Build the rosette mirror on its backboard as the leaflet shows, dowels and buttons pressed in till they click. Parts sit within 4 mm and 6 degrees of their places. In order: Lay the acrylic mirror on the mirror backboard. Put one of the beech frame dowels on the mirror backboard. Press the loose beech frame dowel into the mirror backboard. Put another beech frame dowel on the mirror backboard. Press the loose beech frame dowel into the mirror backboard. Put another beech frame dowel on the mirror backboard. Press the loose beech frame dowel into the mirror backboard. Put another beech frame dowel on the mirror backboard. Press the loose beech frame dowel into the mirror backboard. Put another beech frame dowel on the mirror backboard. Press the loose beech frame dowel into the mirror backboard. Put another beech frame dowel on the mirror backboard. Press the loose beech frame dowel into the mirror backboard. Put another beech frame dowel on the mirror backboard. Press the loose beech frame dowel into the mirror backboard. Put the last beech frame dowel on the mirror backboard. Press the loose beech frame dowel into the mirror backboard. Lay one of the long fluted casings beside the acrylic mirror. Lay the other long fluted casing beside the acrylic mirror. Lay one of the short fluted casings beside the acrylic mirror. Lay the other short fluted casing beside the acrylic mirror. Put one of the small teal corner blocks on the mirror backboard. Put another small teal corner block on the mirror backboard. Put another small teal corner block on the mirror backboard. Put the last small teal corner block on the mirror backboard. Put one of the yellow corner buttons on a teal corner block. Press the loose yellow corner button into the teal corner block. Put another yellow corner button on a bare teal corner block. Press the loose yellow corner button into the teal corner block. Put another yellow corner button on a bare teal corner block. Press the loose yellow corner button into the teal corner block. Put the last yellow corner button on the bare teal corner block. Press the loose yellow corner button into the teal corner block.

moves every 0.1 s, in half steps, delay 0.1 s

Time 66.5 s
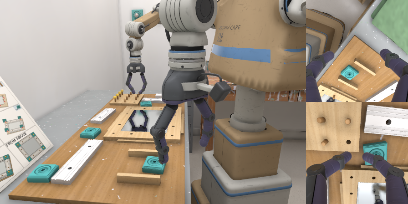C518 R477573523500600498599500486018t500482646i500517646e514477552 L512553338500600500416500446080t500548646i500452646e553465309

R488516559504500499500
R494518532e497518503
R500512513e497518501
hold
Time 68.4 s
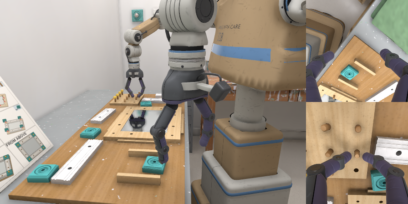C518 R474583534500600500599500485018t500482646i500517646e515484554 L512553338500600500416500446080t500548646i500452646e553465309

hold
hold
Rt500505500i500495500
hold
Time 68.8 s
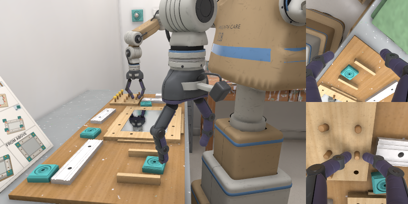C518 R474584534500600500599500485018t500482646i500517646e515484554 L512553338500600500416500446080t500548646i500452646e553465309

Rt500505500
R503498499t500505500i500495500
Rt500505500i500495500
Rt500501499i500499499
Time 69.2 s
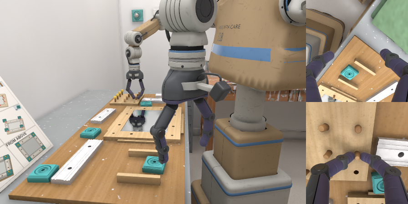C518 R474584534500600500599500485007t500488646i500512647e515484554 L512553338500600500416500446080t500548646i500452646e553465309

Rt500504498i500493497
Rt500508496i500487494
Rt500511495i500484493
hold
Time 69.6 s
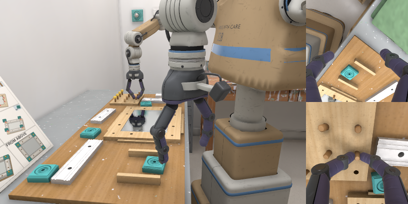C518 R474584534500600500599500485005t500489646i500511646e515484554 L512553338500600500416500446080t500548646i500452646e553465309

hold
R502488501i500484493
R502478501
R503464499
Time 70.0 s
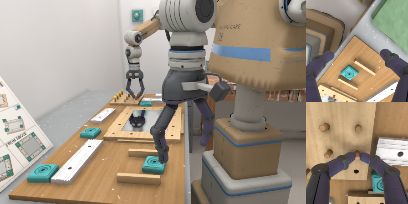C518 R474582534500600500599500485005t500490645i500511646e516483554 L512553338500600500416500446080t500548646i500452646e553465309

R506454495
R515452473
R528456444
R539468422
